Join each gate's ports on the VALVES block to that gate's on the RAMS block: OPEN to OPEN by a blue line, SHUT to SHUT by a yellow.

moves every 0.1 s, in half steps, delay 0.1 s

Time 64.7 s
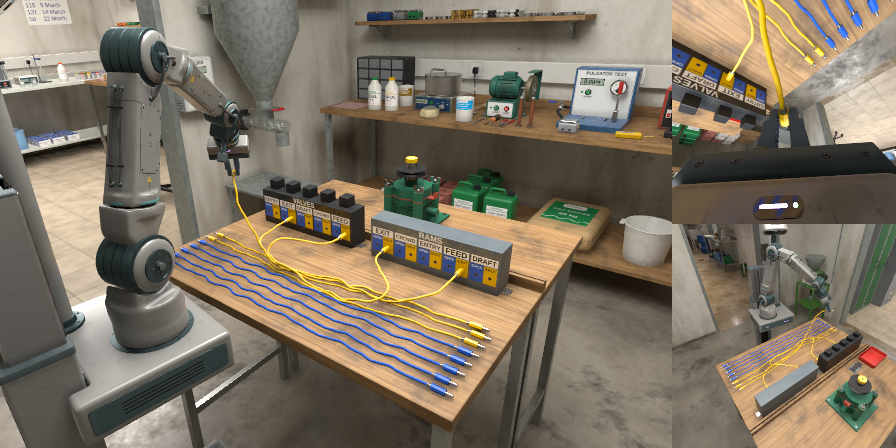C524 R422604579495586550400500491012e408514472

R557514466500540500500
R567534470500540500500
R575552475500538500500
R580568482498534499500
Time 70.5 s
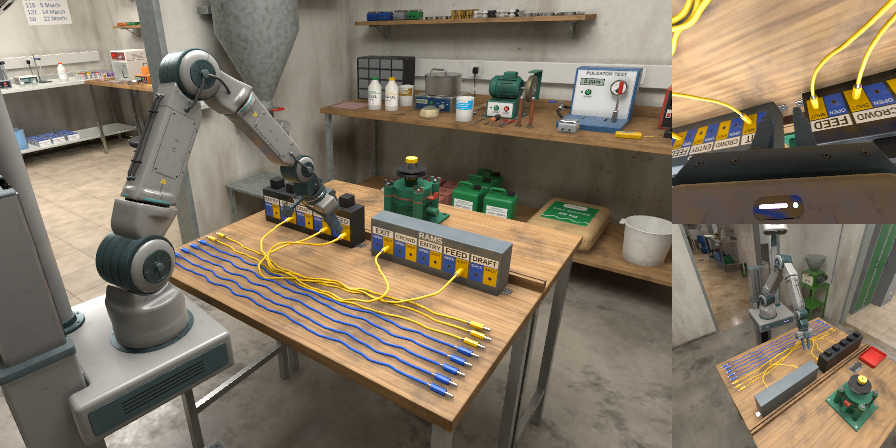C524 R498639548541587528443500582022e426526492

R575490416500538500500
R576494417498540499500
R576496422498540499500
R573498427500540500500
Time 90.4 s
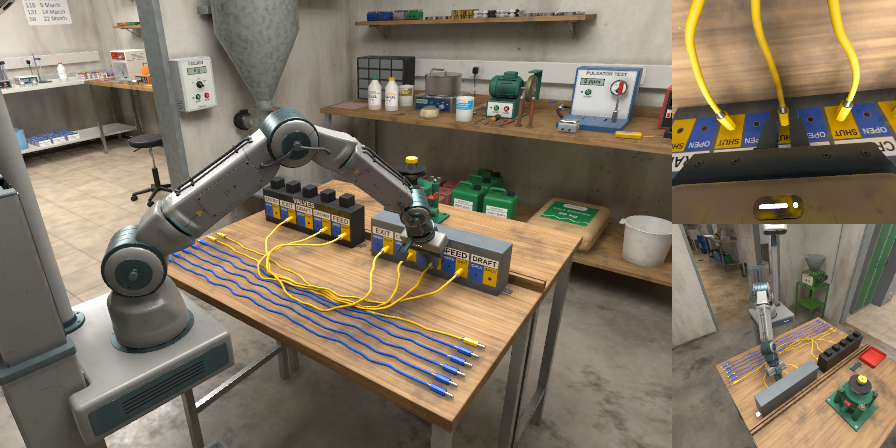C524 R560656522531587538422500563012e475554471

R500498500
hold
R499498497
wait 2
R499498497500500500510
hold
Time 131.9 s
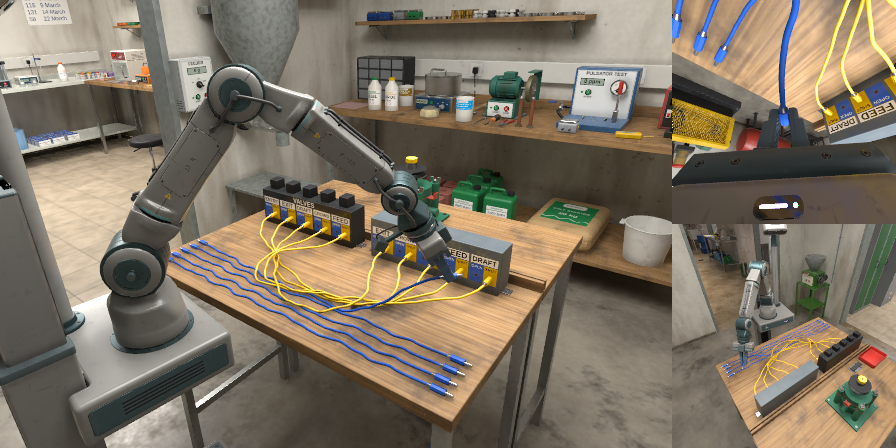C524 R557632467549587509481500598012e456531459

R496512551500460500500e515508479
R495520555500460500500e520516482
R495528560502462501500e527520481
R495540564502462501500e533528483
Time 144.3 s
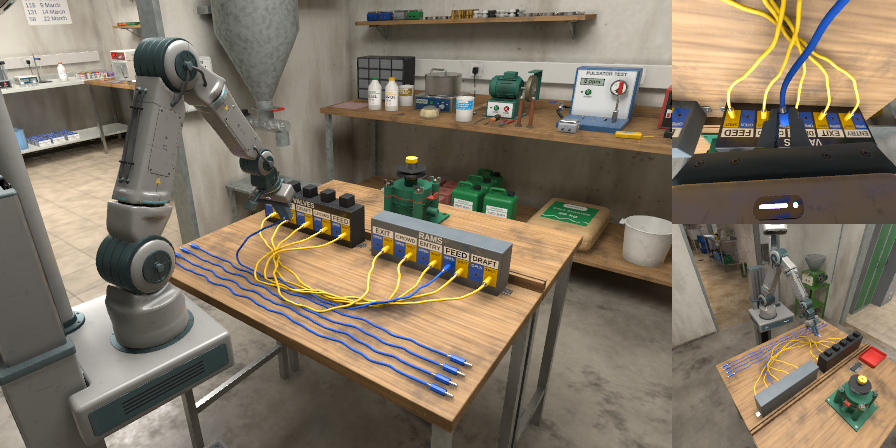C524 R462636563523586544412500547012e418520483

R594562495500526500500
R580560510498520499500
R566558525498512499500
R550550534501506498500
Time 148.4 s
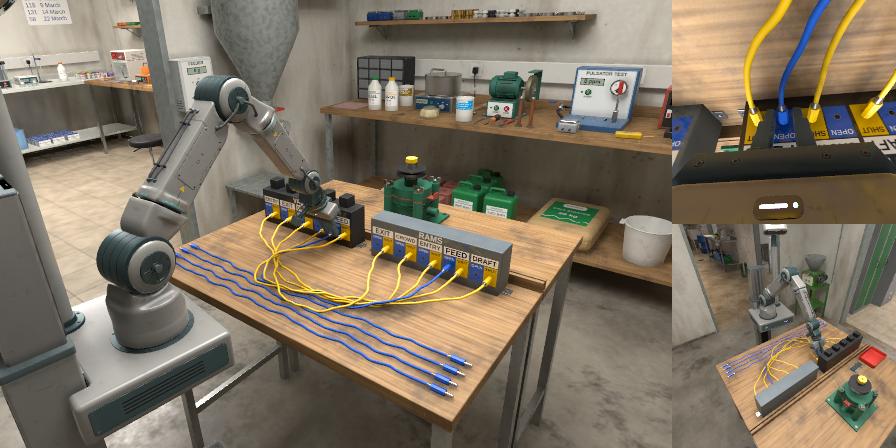C524 R492654576530587539421500561022e437540505

R440448472501486498500
R423458485500474500500
R419474496500466500500
R418484505500462500500
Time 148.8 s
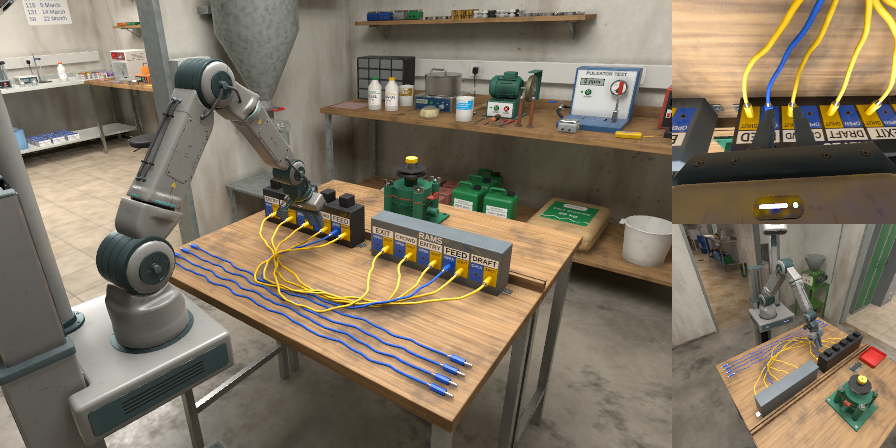C524 R479645572525587543414500551022e432531496

R416488509500462500500
R414490508501462503500
R414490508501462503500
R416490509500460500500
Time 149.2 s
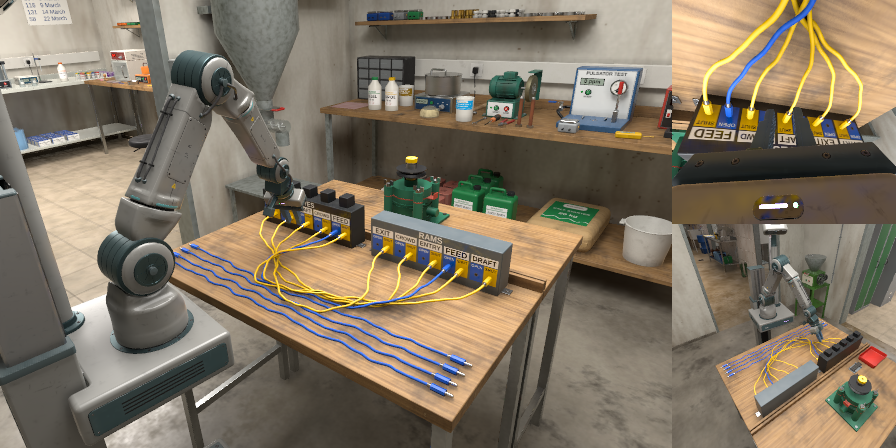C524 R462642573513587548403500526022e433527489

R414490508500460500500
R416492509500460500500
R414496508499462502500
R412500508499462502500
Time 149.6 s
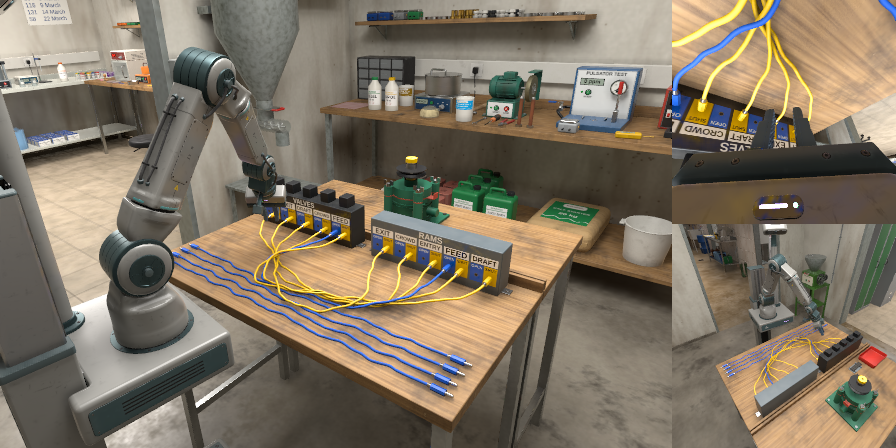C524 R444640575499587550400501498022e435526485

R409504509502462501500
R412508508502460501500
R409512509500460500500
R406516510499462502500
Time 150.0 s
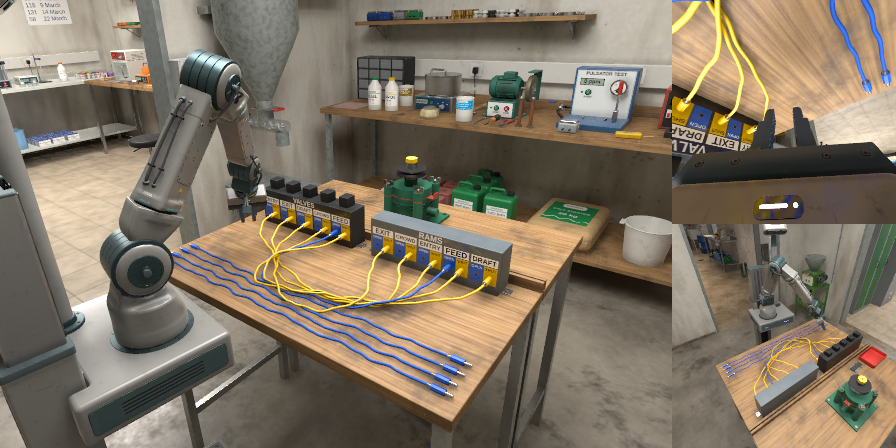C524 R426641577485586548404500471022e437528486

R403518508500462500500
R403524508500462500500
R402528509500460500500
R401534511499460502500
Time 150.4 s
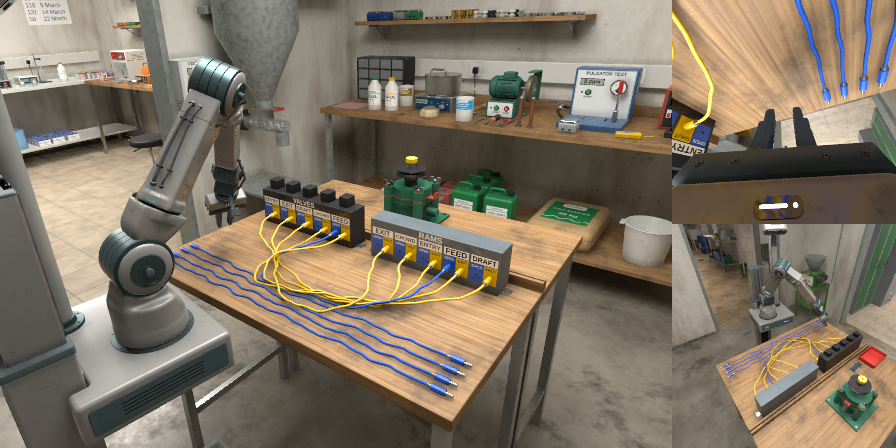C524 R405646578473587542416500446022e438532492

R400536508499462502500e489536558
R408534506502466501500
R424530506502472501500
R450520506500480500500
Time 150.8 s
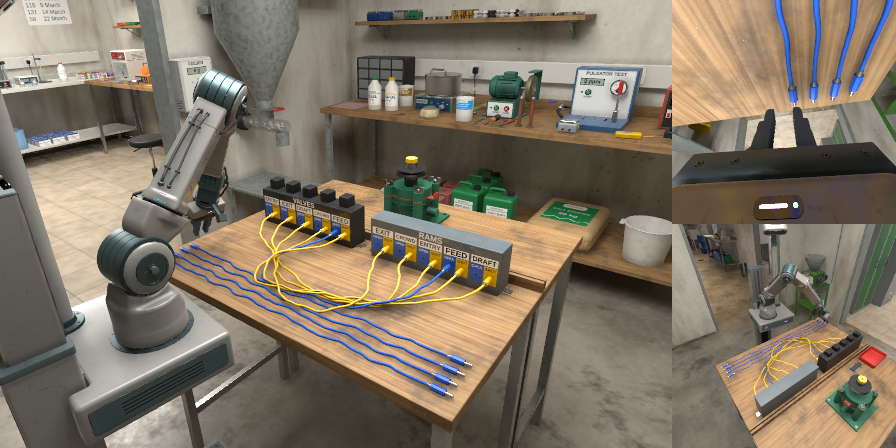C524 R386653580463587534433500426022e436539504

R477508503
hold
hold
R501500498
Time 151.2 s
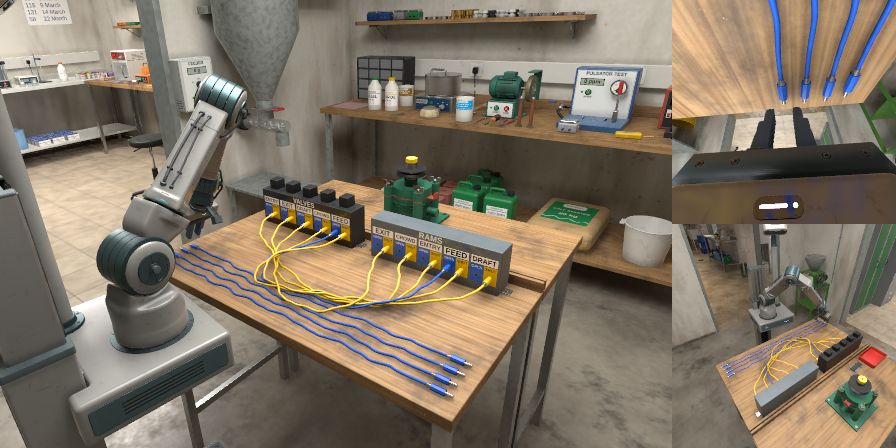C524 R381655581461587531438500422022e435542508

R500512500
R501530498
R501542498
R502546497
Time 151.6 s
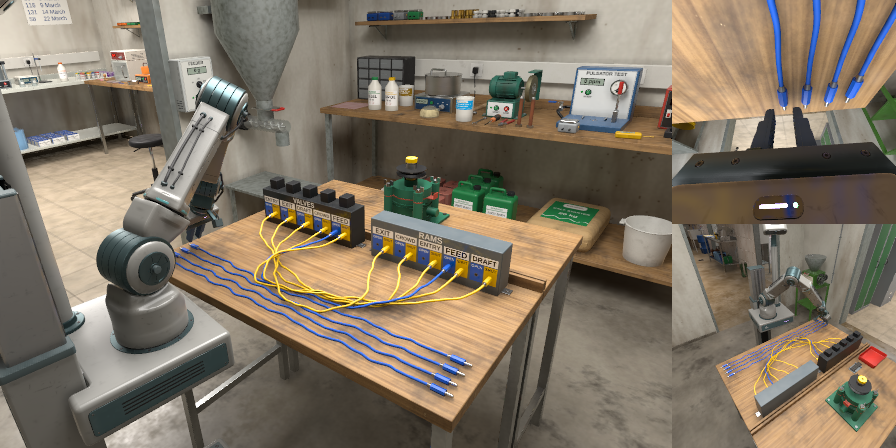C524 R381659581461587531438500422022e435543510

R501536498
R501526498
R500512500
hold
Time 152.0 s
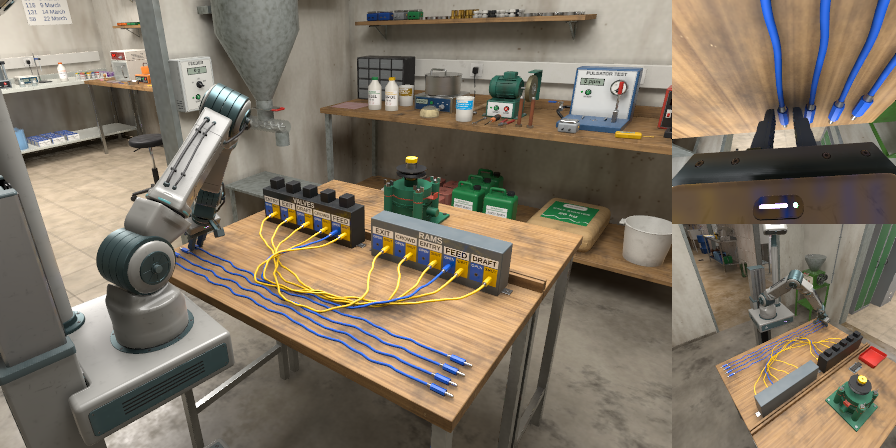C524 R381666580461587531438500422022e436548514

hold
R500502500500500500478
hold
hold
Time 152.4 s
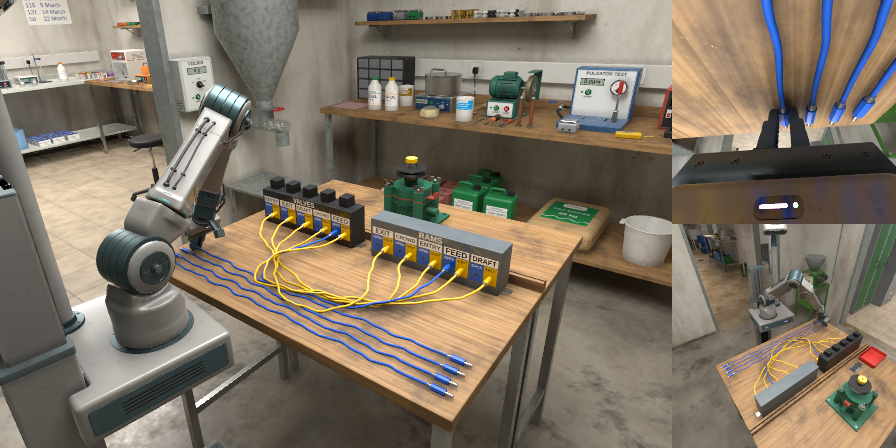C524 R381666580461587532438500422012e436548514

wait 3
R505474496500504500500
R510444492500510500500
R519412488500516500500
R526400487500522500500
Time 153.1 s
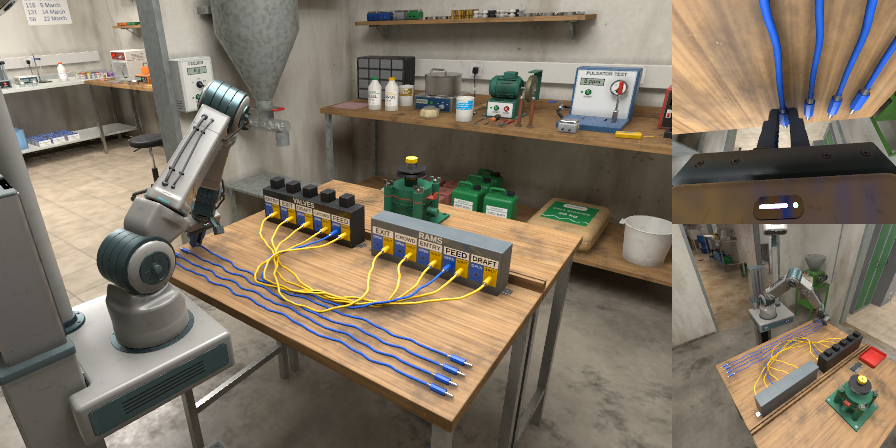C524 R382661580462587533435501424012e435544510

R536402491500528500500
R539414493500534500500
R540436498499538502500
R541454501500540500500
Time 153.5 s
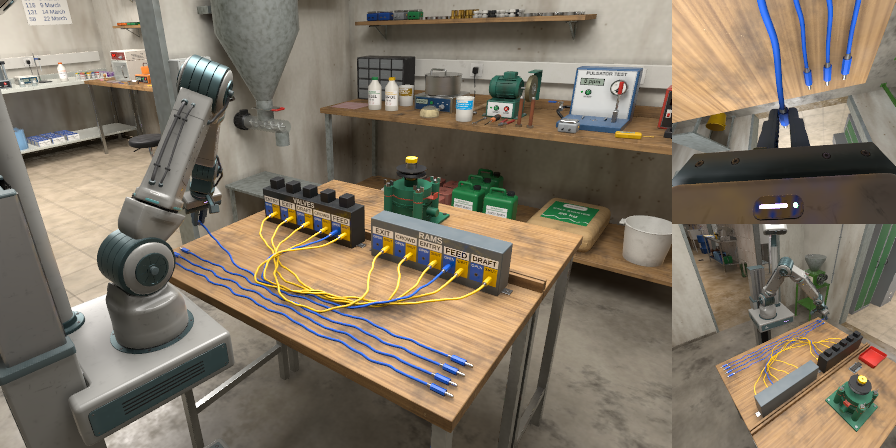C524 R389641578469586540422500438012e430529495

R543466502498540499500
R540468503498538499500
R540470503500538500500
R542472504500540500500
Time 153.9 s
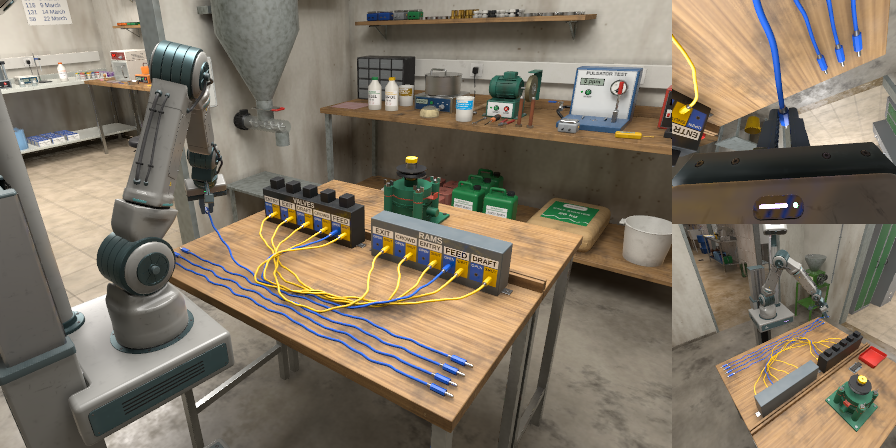C524 R397633578481587546408500462012e421522487

R543474502500540500500
R546478504500540500500
R551486504501540498500
R555494505501540498500
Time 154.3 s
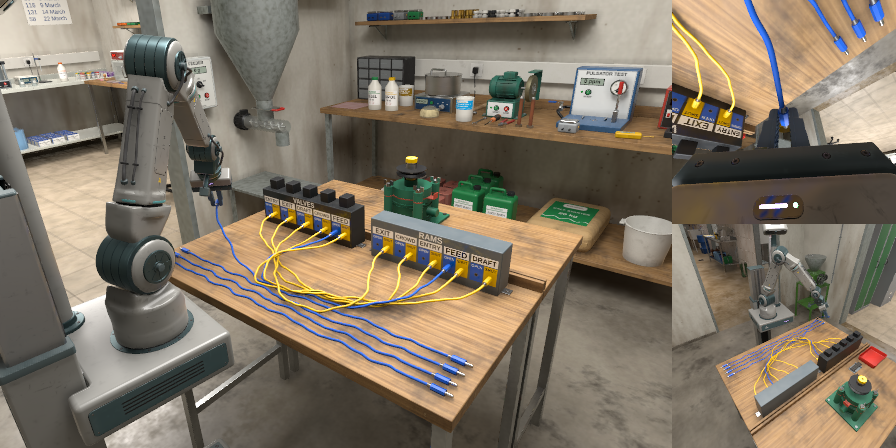C524 R406627579494587550401499489012e412518483

R560506505498538499500
R566514506498538499500
R571528509500540500500
R577540511500540500500
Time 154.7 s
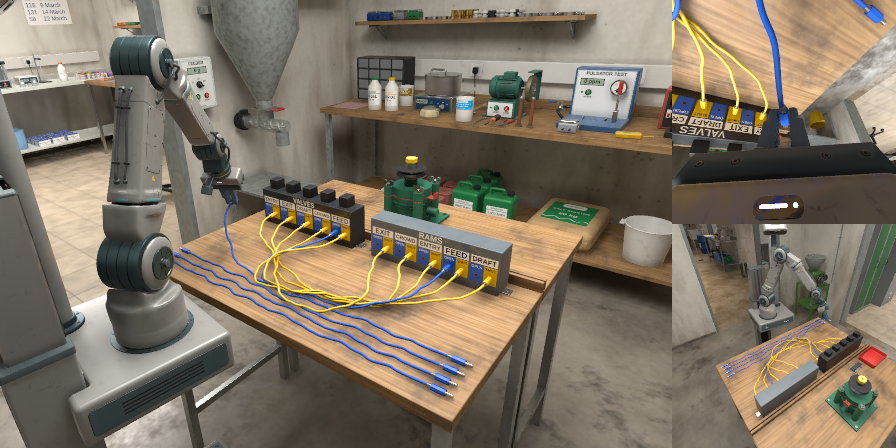C524 R418628580508587549401500517012e406519485

R583552512500540500500
R590560513501538498500
R589566515499538497500
R587566518498536499500
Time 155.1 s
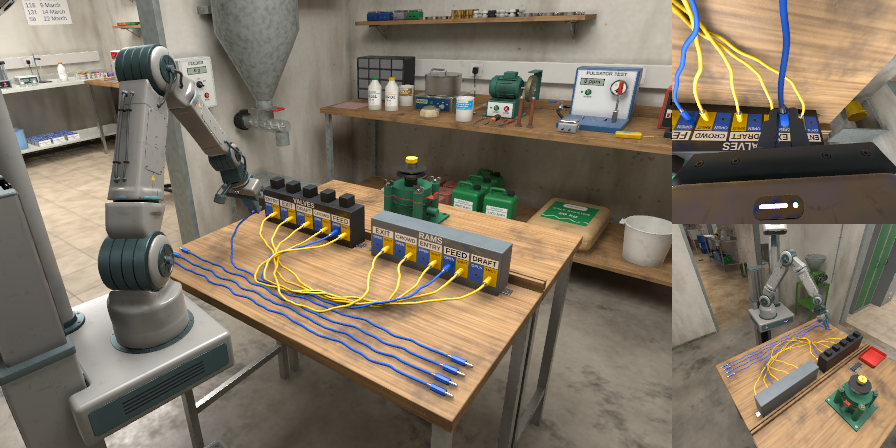C524 R435638582521587545410499544012e403524497

R577562527500528500500
R568558535500518500500
R551548539500508500500
R534538536
